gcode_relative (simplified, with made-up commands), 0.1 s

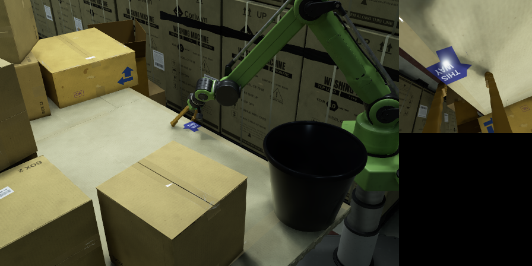R 850 -206 928, 40 -37 -84, 83 54 16, 96. Camera 713 1433 1912, 3 -84 -54, -100 -3 -2

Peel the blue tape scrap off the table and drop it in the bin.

G91 G1 X-0.8 Y-0.8 Z1.2
